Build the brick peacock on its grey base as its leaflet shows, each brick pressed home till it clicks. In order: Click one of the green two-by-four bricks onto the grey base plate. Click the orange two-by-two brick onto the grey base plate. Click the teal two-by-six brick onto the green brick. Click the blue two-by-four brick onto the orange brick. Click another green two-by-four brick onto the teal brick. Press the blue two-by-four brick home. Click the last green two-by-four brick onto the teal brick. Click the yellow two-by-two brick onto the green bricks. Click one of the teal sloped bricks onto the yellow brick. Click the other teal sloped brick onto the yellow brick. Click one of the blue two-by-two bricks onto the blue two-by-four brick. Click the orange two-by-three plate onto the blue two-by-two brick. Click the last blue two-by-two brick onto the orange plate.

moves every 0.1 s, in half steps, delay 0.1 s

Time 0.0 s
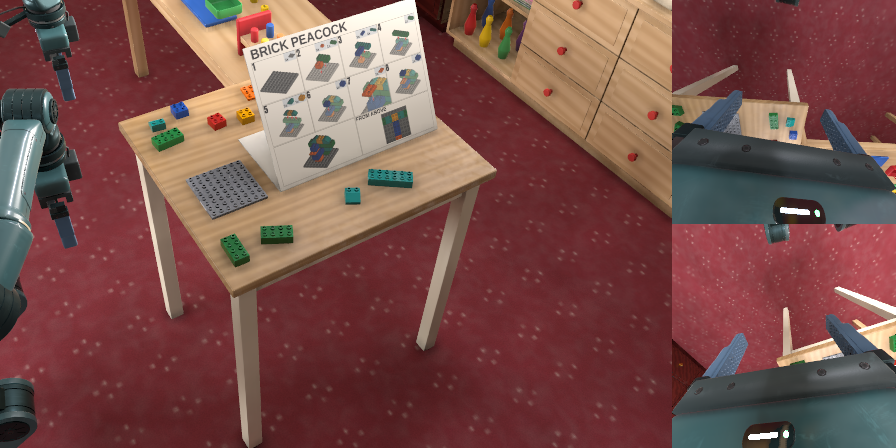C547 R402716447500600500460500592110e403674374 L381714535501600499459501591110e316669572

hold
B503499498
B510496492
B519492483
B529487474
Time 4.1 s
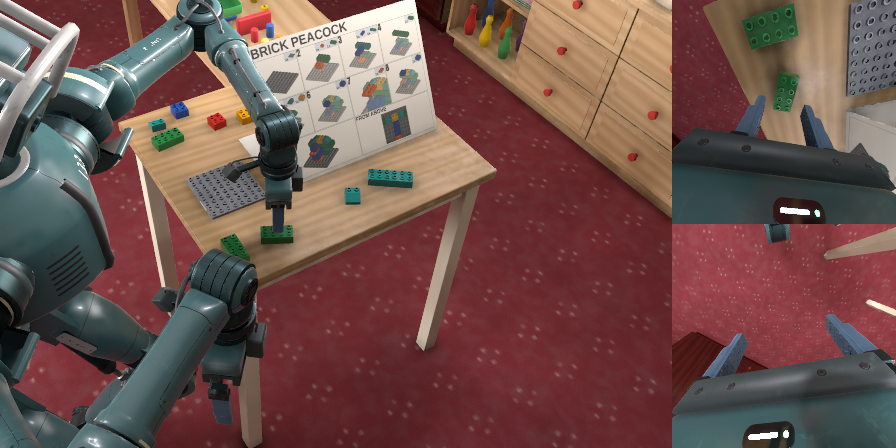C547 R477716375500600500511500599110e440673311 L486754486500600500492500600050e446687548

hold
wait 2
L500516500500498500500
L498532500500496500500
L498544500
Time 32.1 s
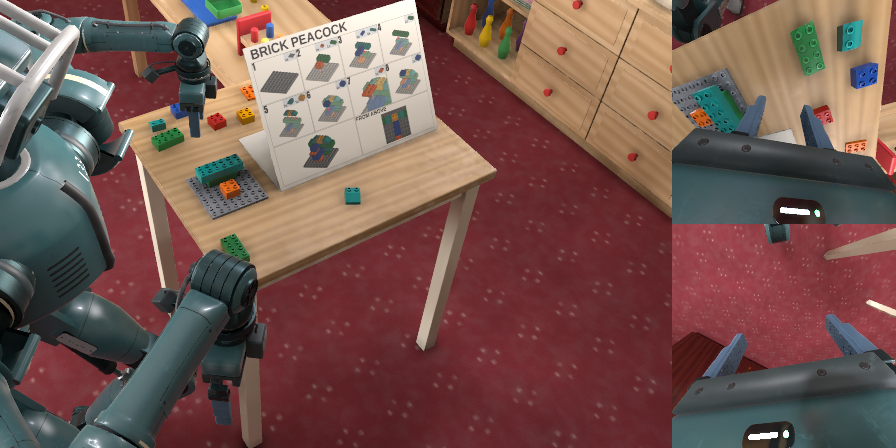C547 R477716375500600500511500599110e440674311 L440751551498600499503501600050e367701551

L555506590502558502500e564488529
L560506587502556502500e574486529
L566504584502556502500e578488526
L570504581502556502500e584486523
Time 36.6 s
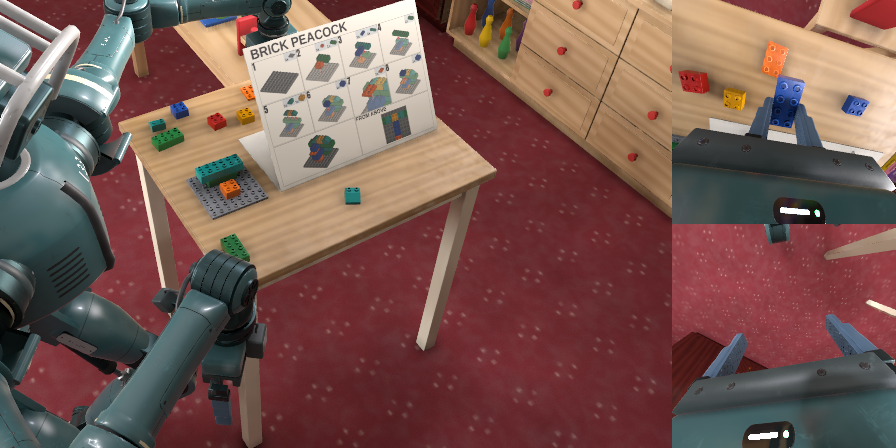C547 R477716375500600500511500599110e440674311 L474751593495600508579500561031e410693560

L477492464498458500500e473510499
L485494474498468500500
L492498487500482502500
hold
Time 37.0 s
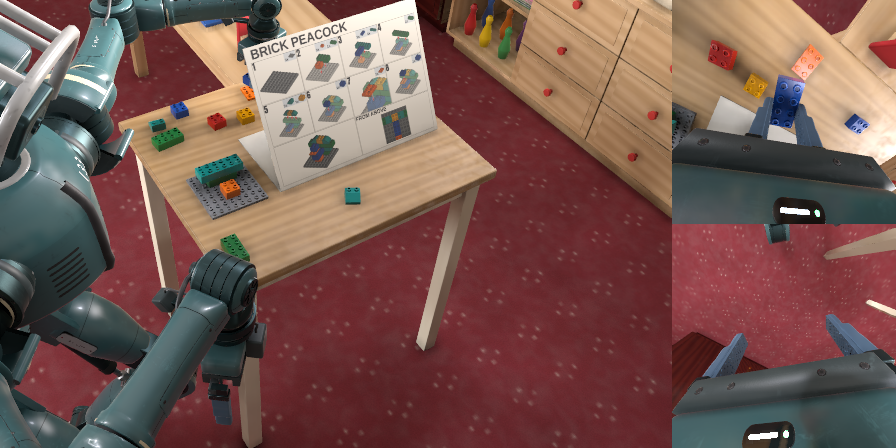C547 R477716375500600500511500599110e440674311 L470749586493600505559500581031e403695561

hold
hold
B499500501
B493499511
B484498529
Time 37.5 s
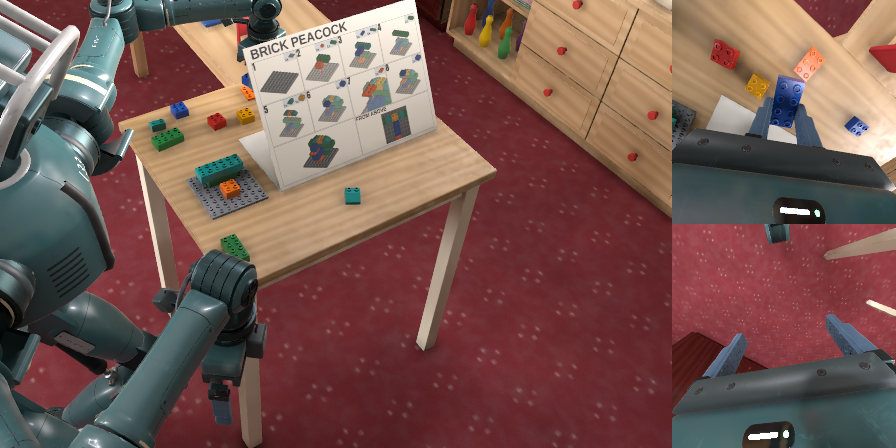C547 R477716375500600500511500599110e440674311 L470749586493600505558500581031e402695561

B475496545
B472495550
B475496544
B484498528
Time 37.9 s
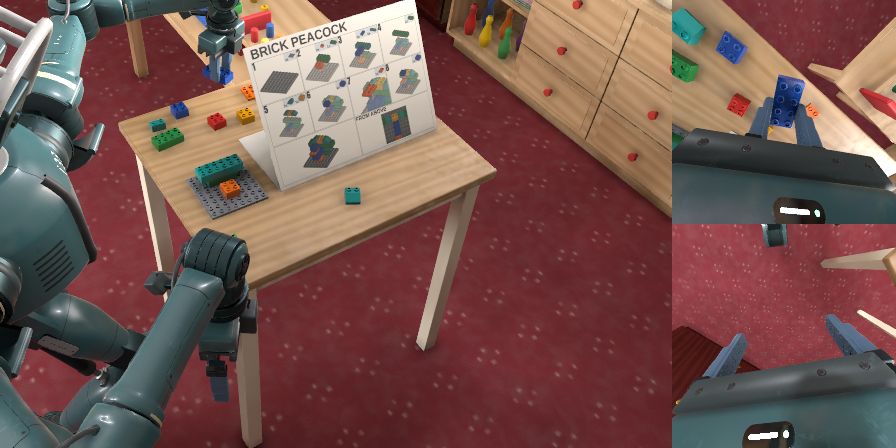C547 R473716385500600500500500600110e444674317 L442749594492600504549500587031e379695561

L502500500500500500500
hold
hold
L500500500
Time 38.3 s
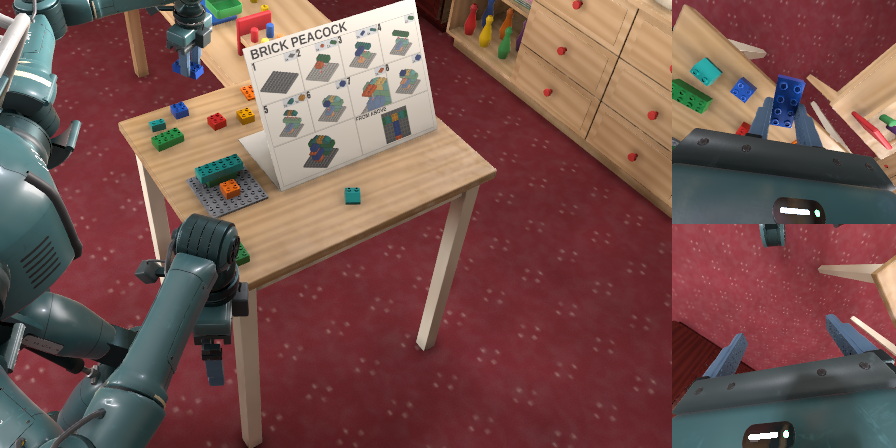C547 R471716389500600500495500600110e445674320 L430749596492600504545500590031e367695560

hold
hold
L505494483500504500500
L509488462500510500500
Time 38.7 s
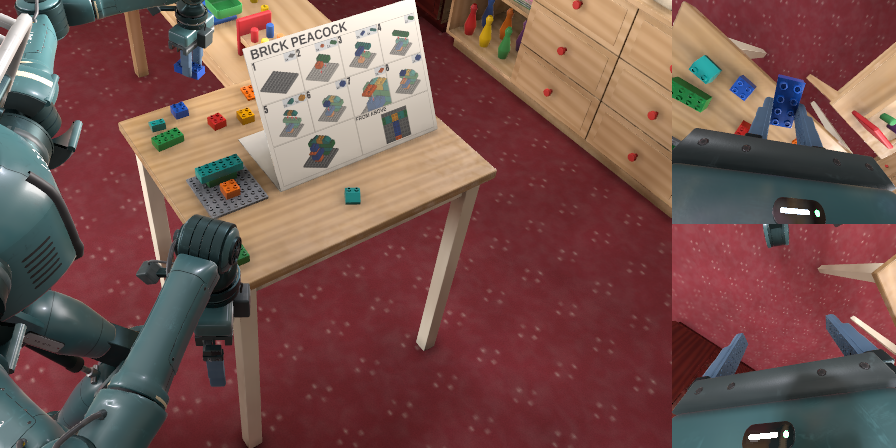C547 R471716389500600500495500600110e445674320 L430749596492600504545500589031e368695560

L512488433500514500500
L514492410500516500500
L510496397500516500500
L505498391498518500500
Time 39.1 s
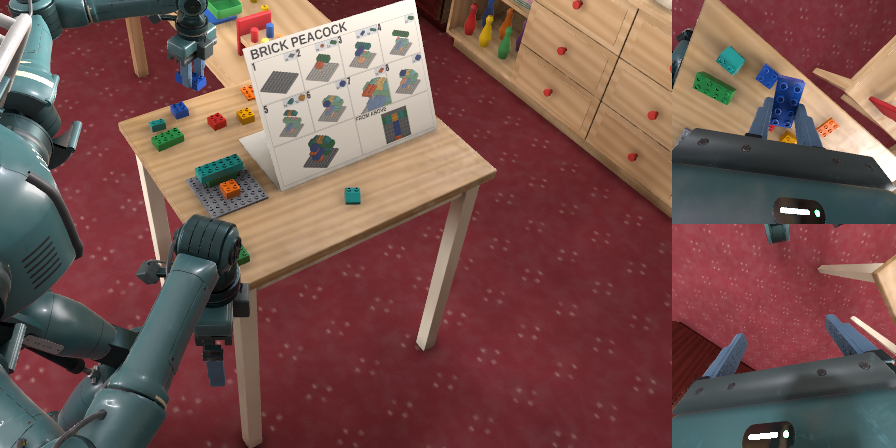C547 R471716389500600500495500600110e445674320 L433747581493600506554499584031e365695560

L500500388498518500500e489510496
L502500386498518500500
L504498387498518500500
L508498387498518502500
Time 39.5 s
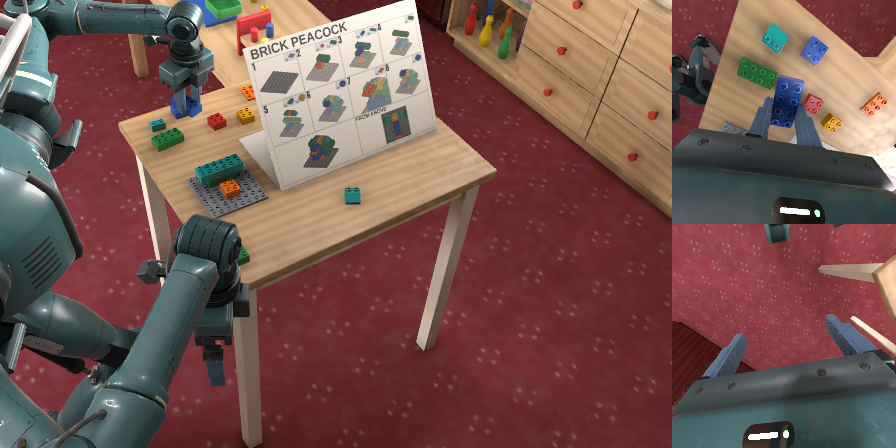C547 R471716389500600500495500600110e445674320 L434747557494600506564499576031e363696559

L516498389500518500500
L527500391500518500500
L542500397498518500500
L555500402498518500500
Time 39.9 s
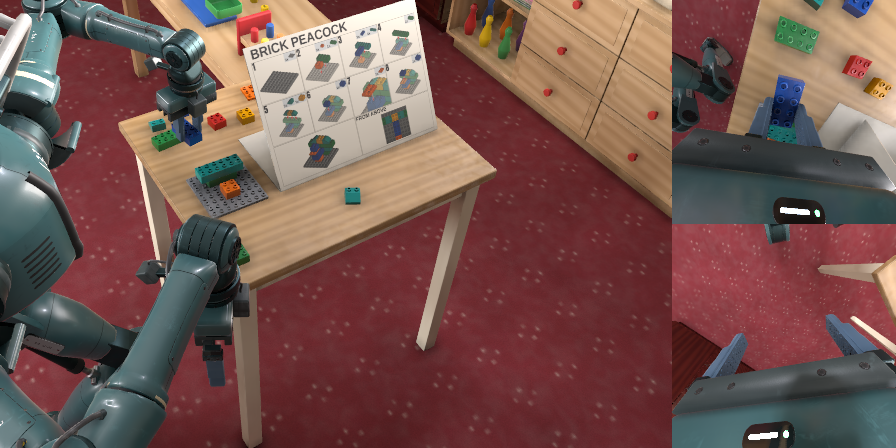C547 R471716389500600500495500600110e445674320 L438746534494600508574499567031e371694561

L570500414498518500500
L580504426498518500500
L579510445500516498500e604482479
L568516461500512498500
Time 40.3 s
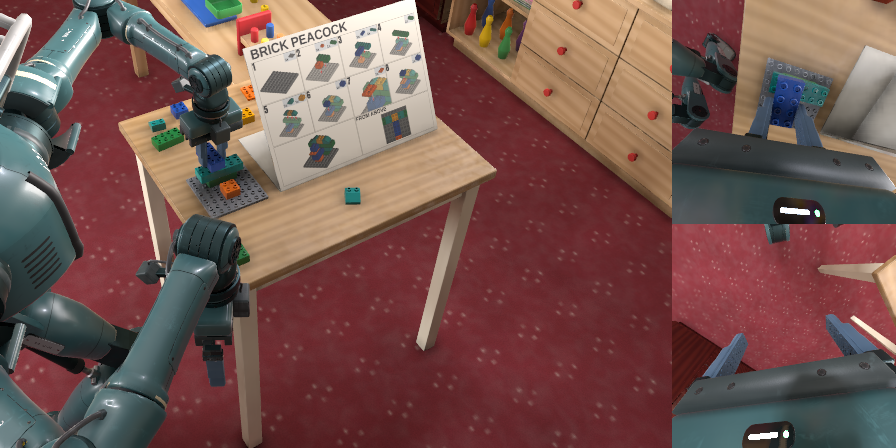C547 R471716389500600500495500600110e445674320 L453747517494600507582501557031e396691560

L541522480
L515528493
L502518500500502498500
hold
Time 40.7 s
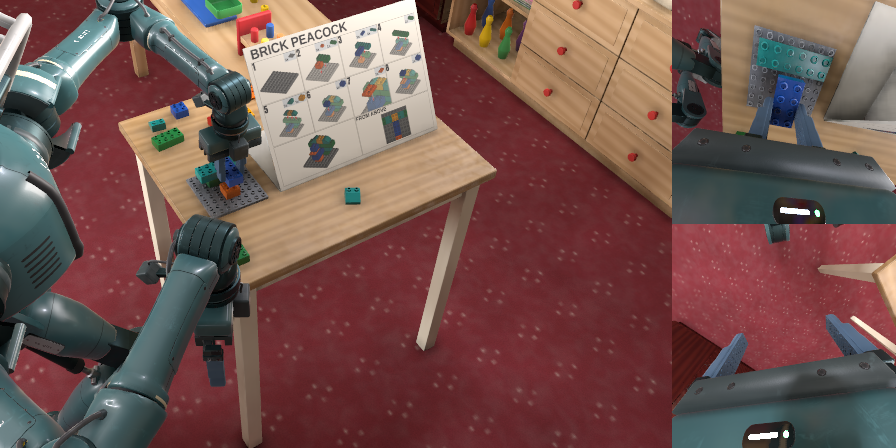C547 R471716389500600500495500600110e445674320 L461752513495600508584500554031e407690557

L500500500
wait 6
L502500500
hold
L502500500
hold
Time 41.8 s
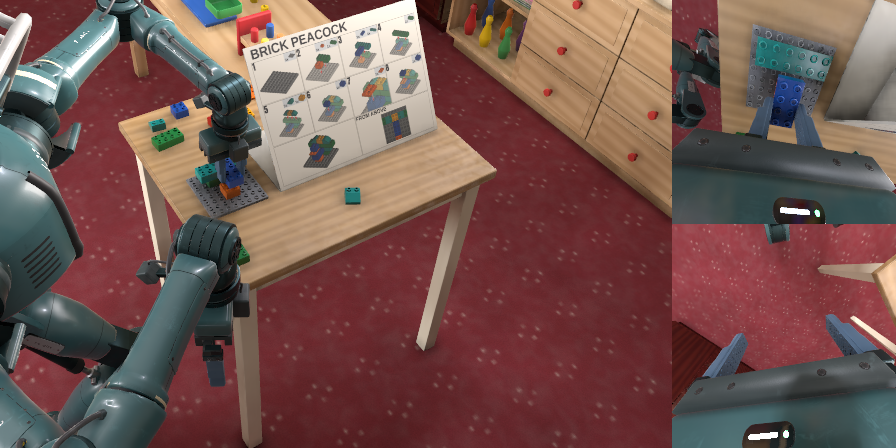C547 R471716389500600500495500600110e445674320 L461752513496600508585500553031e407690557

hold
L500510500
L498520502
L498522502
L498518502
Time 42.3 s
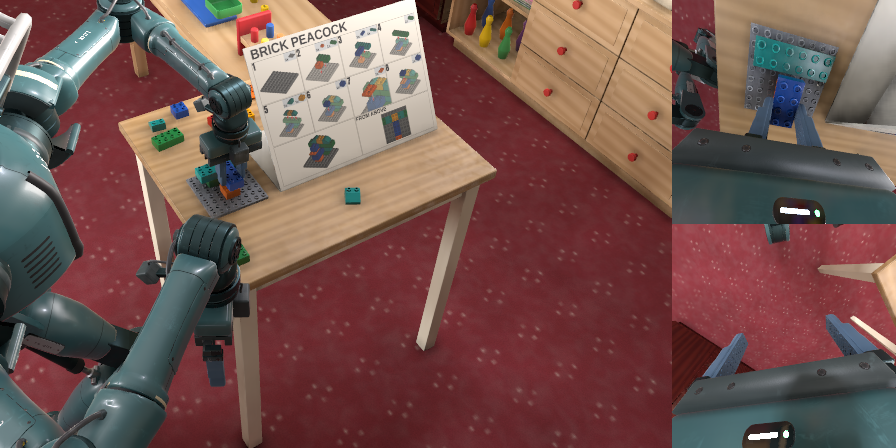C547 R471716389500600500495500600110e445674320 L461755513496600508585500553031e407691557

L500514502
L500512502
L500510500
L498510500
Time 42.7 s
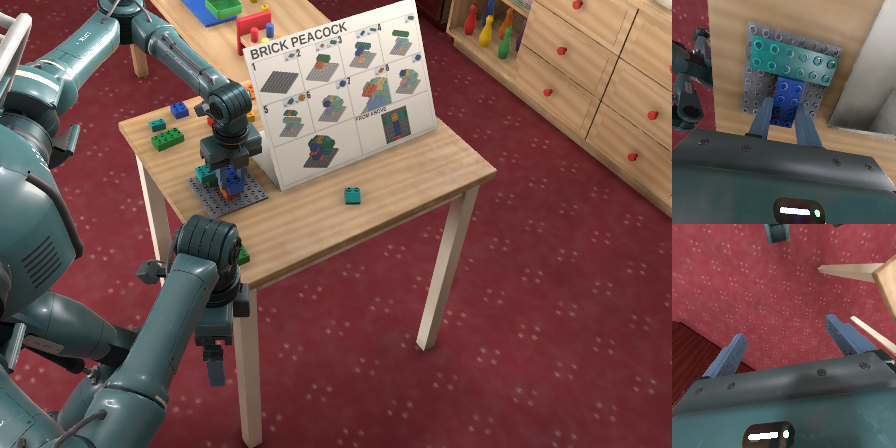C547 R471716389500600500495500600110e445674320 L461758513496600508585500553031e407691557

L498512500
L498518500
L496524501
L496528503
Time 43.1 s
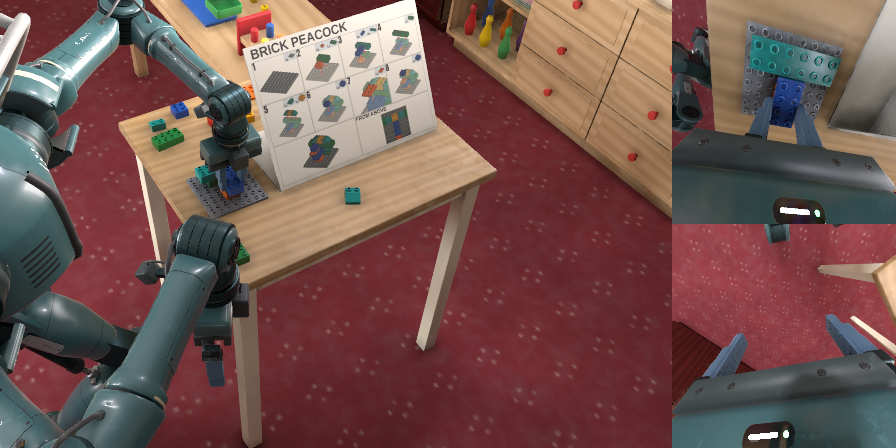C547 R470716389500600500495500600110e445674320 L461758513496600508585499553031e407692557

L496528503
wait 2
L496512501
L498498500
L500492498
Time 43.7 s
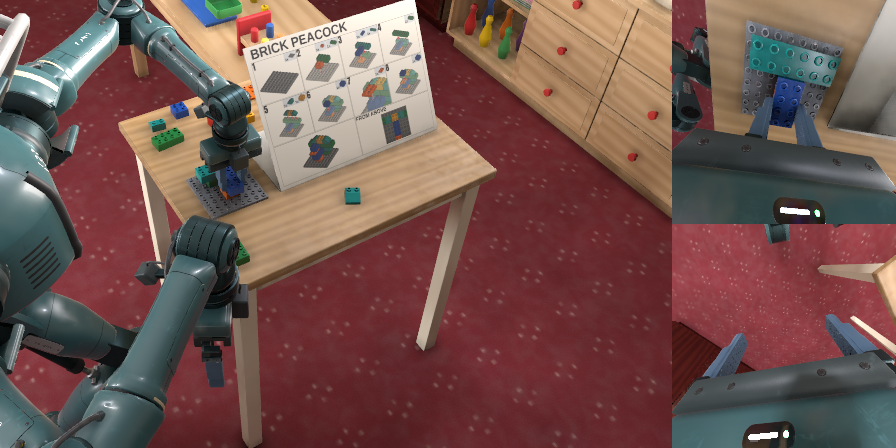C547 R471717389500600500495500600110e445674320 L461758513496600508585499553031e407692557

hold
L502494498
L500498500
hold
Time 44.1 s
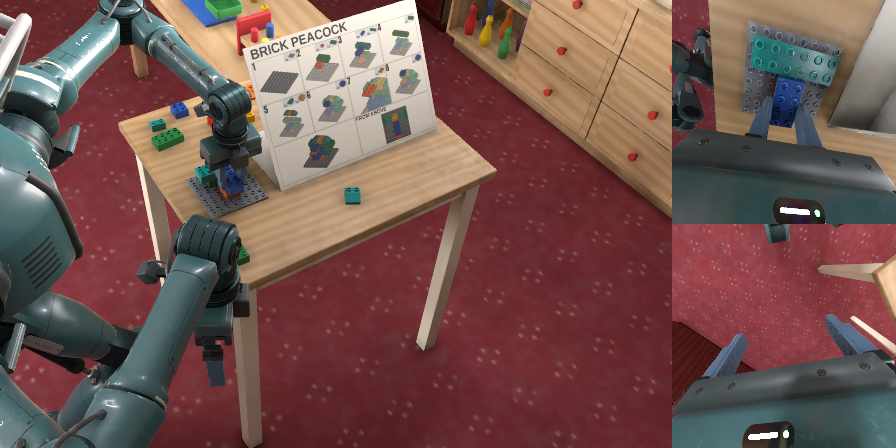C547 R471716389500600500495500600110e445674320 L461757513496600508585500553031e407692557

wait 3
L498500502
L498502502
L498504500
L498506500
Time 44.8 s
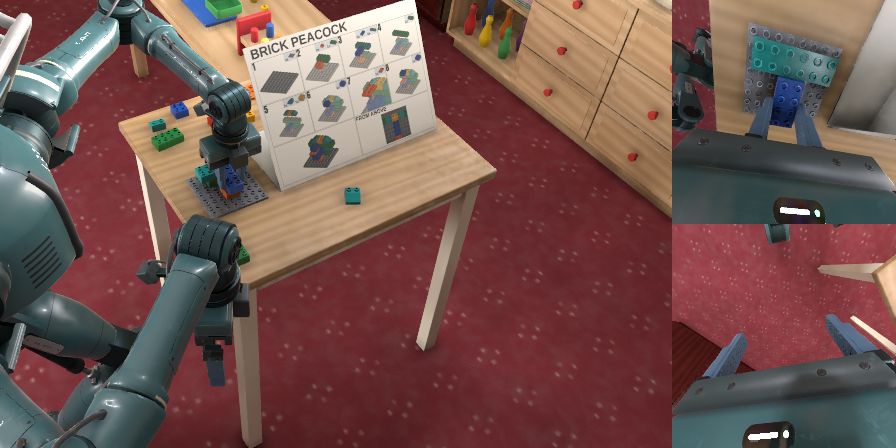C547 R471716389500600500495500600110e445674320 L461757513496600508585499553031e407692558

L500508500
L500514500
L498518500
L496520501
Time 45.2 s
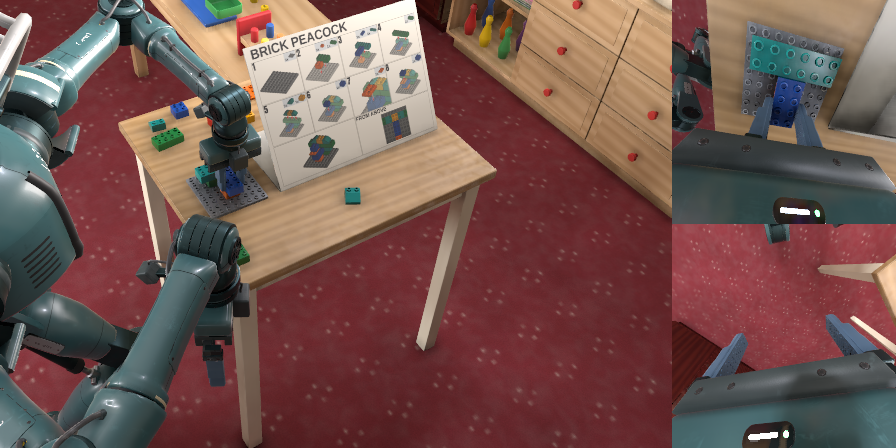C547 R471716389500600500495500600110e445674320 L461759513496600508585499553031e407692558

L496524501
L496522501
hold
hold
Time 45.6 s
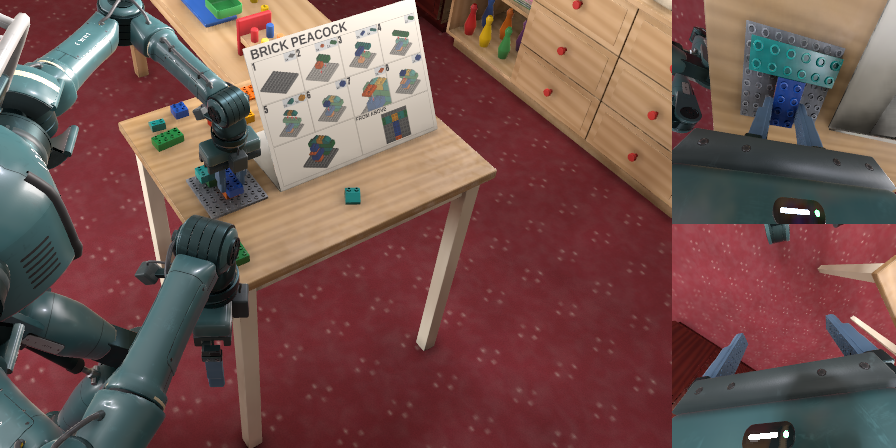C547 R470716389500600500495500600110e445674320 L461759513497600508585498553031e407692558

L498510500
L500500500498500502514
L500498500
hold
L500498498
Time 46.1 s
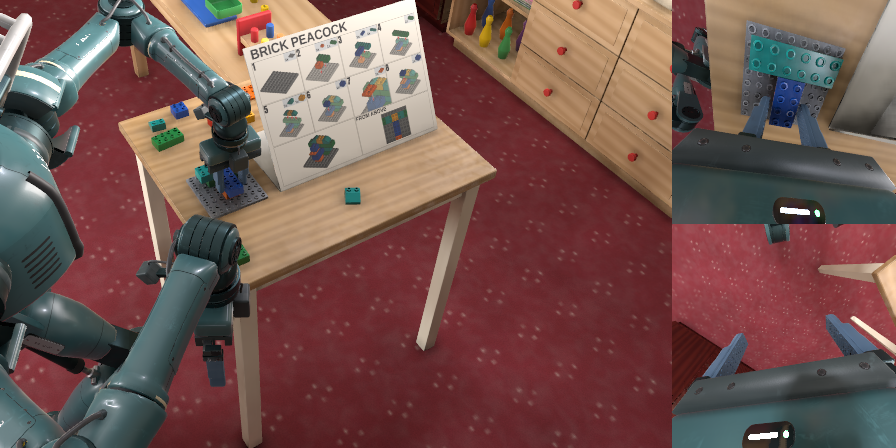C547 R471716389500600500495500600110e445674320 L461759513496600508585500553044e407693558

hold
hold
hold
L500484500
L500466498500500500505e500486498
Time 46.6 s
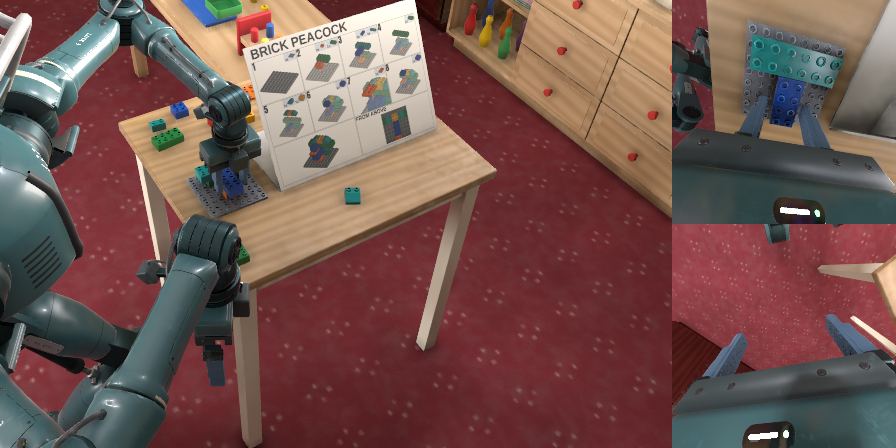C547 R471716389500600500495500600110e445674320 L460759513496600507585500553045e407692558

L502456477e511480496
L506460452
L507480428498500498500
L508500411495500497500
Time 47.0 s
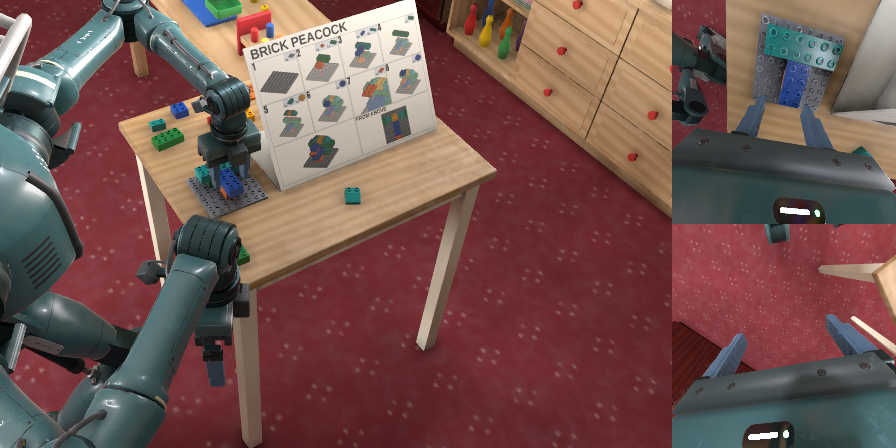C547 R471716389500600500495500600110e445674320 L461750506496600507585500553050e410689556

L509514405493500497500
L509516407493502497500
L508516419493502497500e556498463
L507512436495500497500
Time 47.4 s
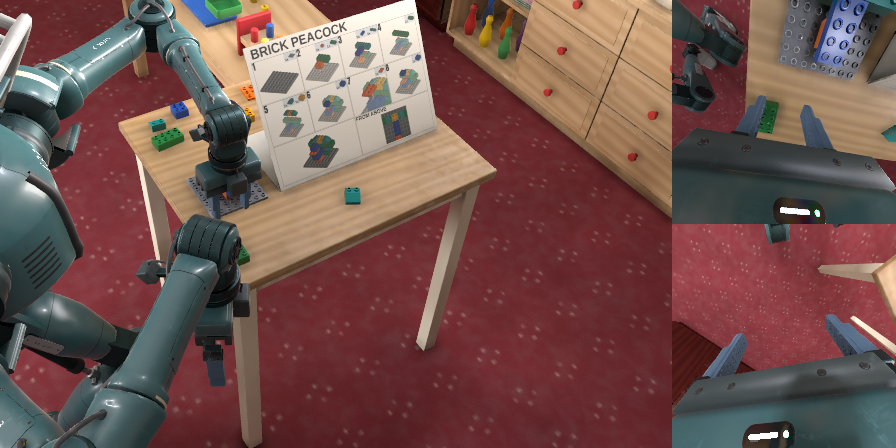C547 R471716389500600500495500600110e445674320 L463753487498600503585500552050e424690549

L506508456495500497500
L503508471
L501504486498500498500
hold
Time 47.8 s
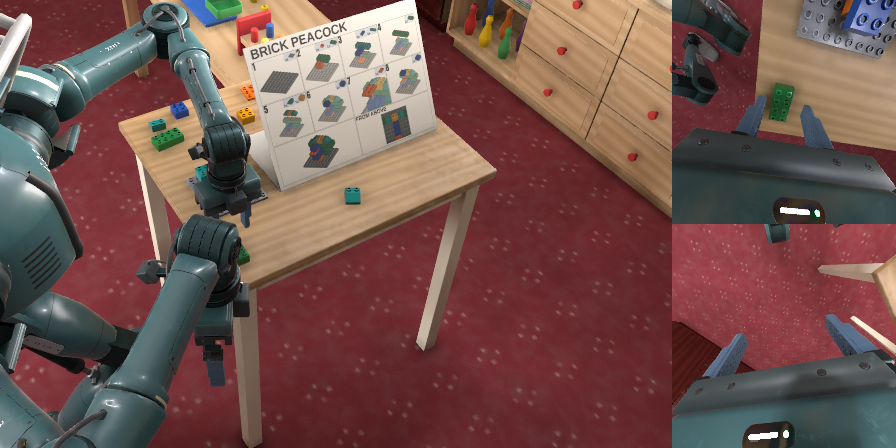C547 R471716389500600500495500600110e445674320 L464755478500600501585500552050e431690544

hold
hold
hold
L498518500
L498534500
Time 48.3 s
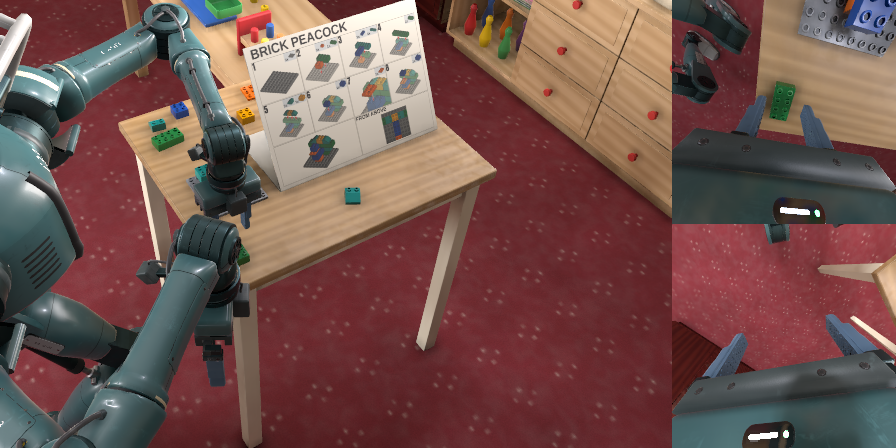C547 R471716389500600500495500600110e445674320 L464755478500600500585500552050e431690544

L500540500
L500538500
L500530500
L500522500
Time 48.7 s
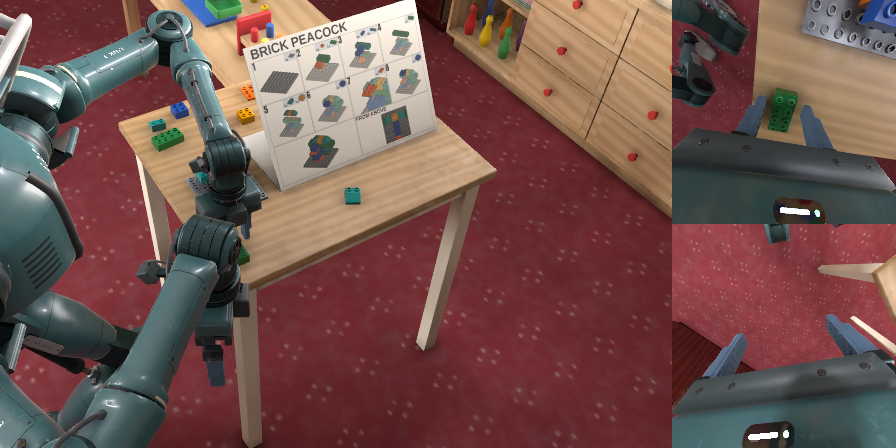C547 R471716389500600500495500600110e445674320 L464763478500600501585500553050e432693544

L500512500
hold
hold
L500500500500500500460
L500500500500500500460
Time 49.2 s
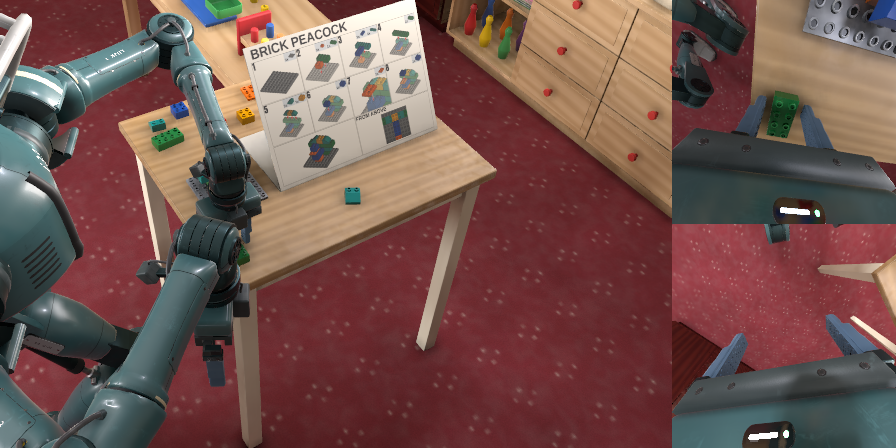C547 R471716389500600500495500600110e445674320 L464765478500600501585500552050e432695544

L500500500500500500460
L500500500500500500463
hold
hold
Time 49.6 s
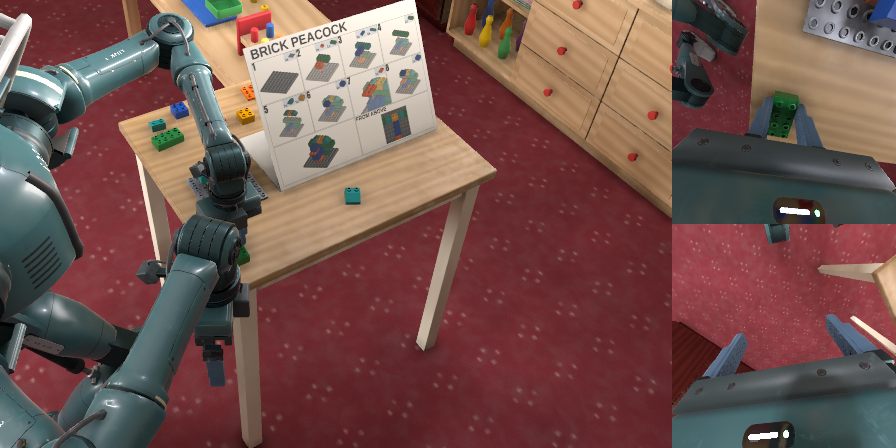C547 R471716389500600500495500600110e445674320 L464765478500600501585500553031e432695544

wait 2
L500482502500494500500
L499464506500486500500
L498450521500468500500
L494446536500450500500
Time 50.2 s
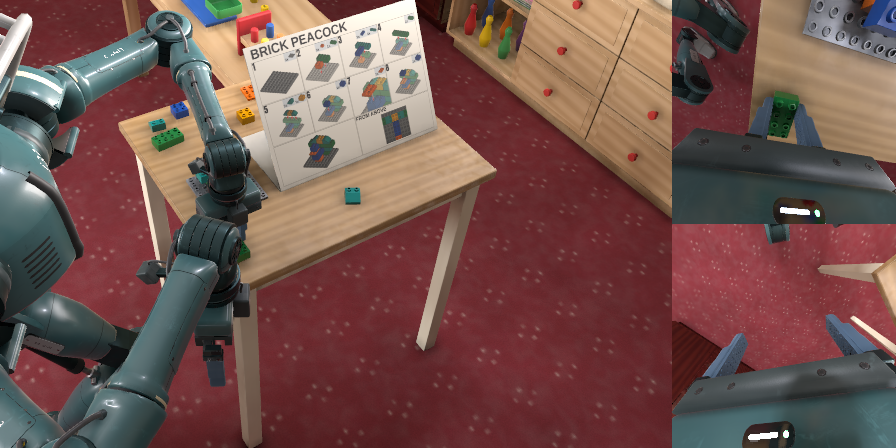C547 R471716389500600500495500600110e445674320 L464762479500600500583500556031e431693544

L491452552500440500500e451476533
L491464563500438500500
L490476569500436500500
L491482571500438500500
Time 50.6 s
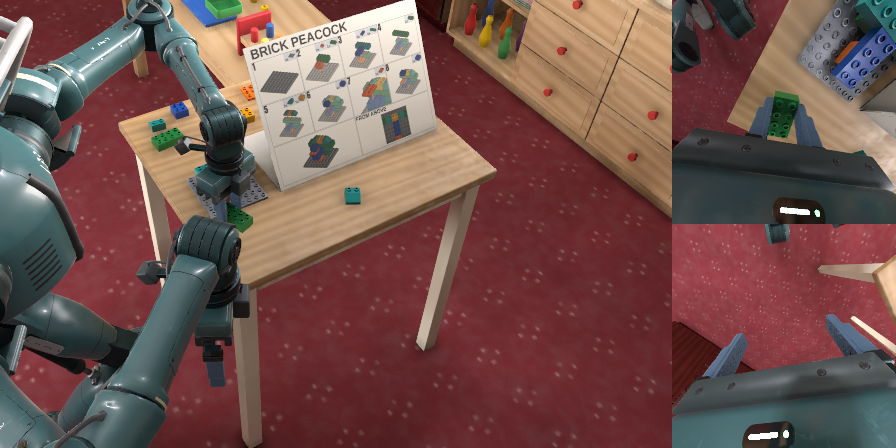C547 R471717389500600500495500600110e445675320 L462752489500600500554500584031e421689551

L491486571500438500500
L491488571500438500500
L489488573500438502500
L489488573500438502500e440498519
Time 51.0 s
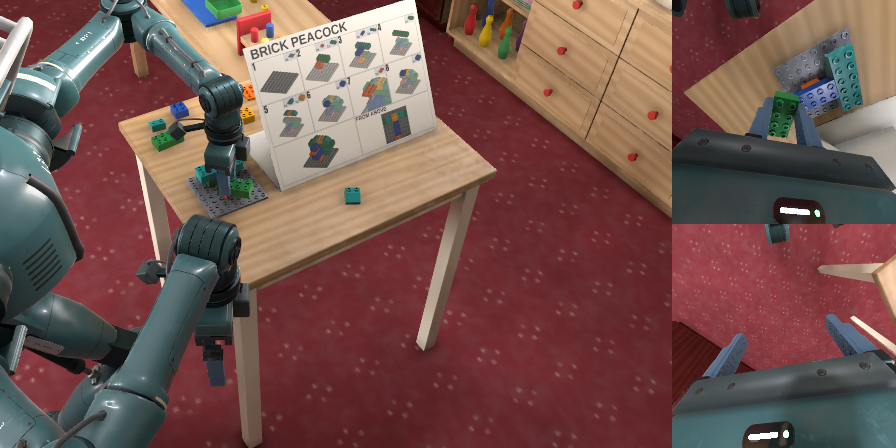C547 R471716389500600500495500600110e445675320 L460748504500600500510500599031e408690557

L491490573502438500500
L491494573502440500500
L490504567500446500500
L492510556500456500500
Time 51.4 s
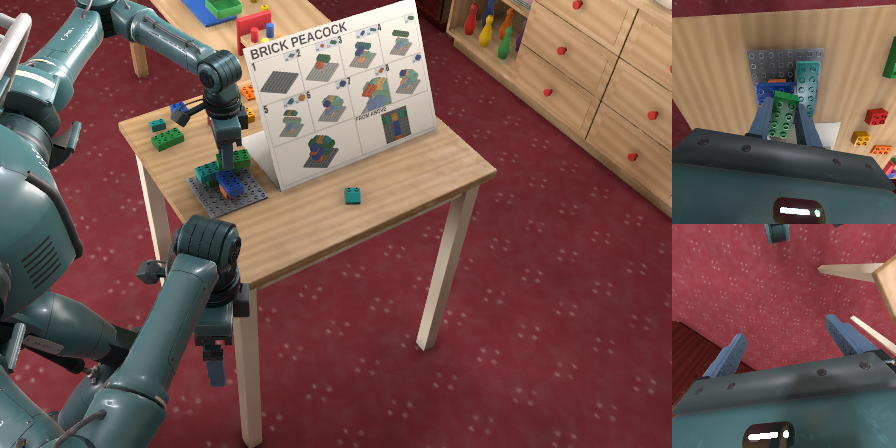C547 R471716389500600500495500600110e445674320 L458746519500600500465500594031e396690560

L496518535502476500500
L498524513
hold
L500506500500500500500
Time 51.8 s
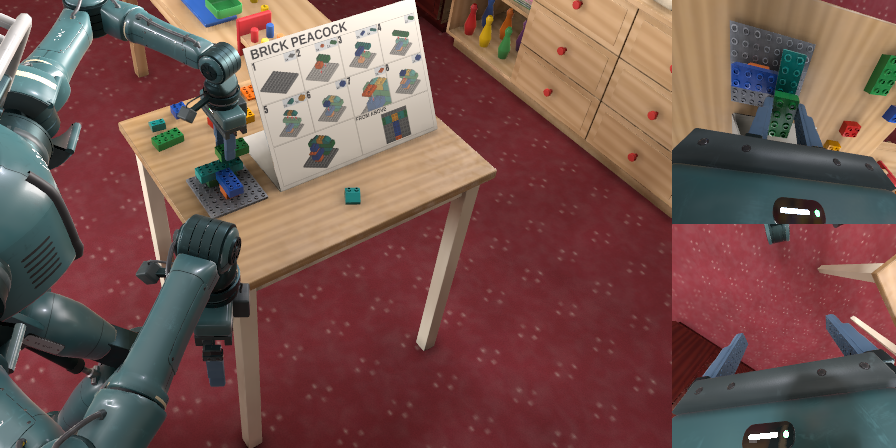C547 R471716389500600500495500600110e445674320 L457750527500600500447500585031e391692561

hold
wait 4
L502502500
L502506498
L500510500
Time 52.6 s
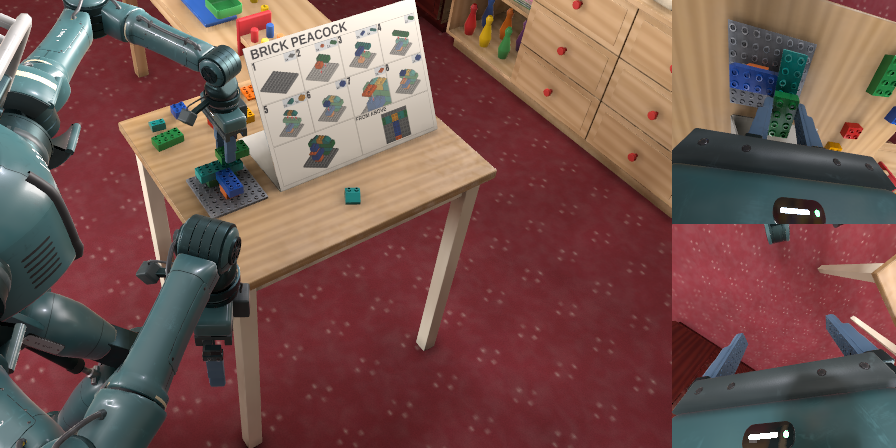C547 R471716389500600500495500600110e445674320 L457751527500600500447500585031e391692561

L500510500
L500510500
L500510500
L498512500
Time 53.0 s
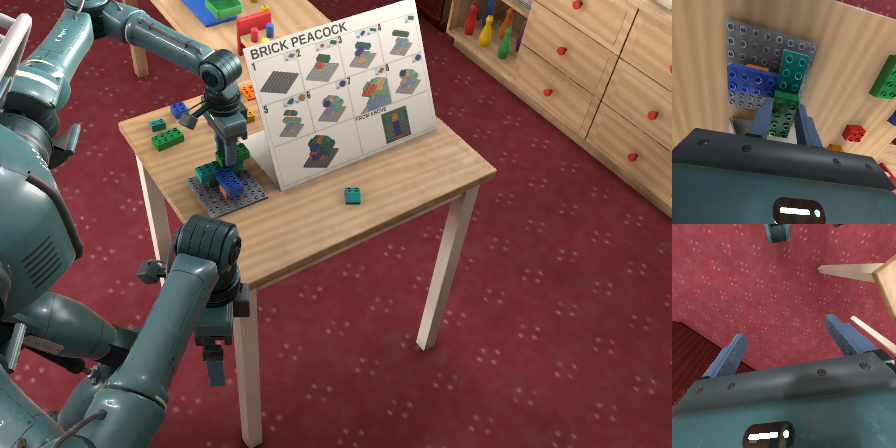C547 R471716389500600500495500600110e445674320 L457753527500600500447499585031e391692561

L498518500
L496524501
L496530501
hold
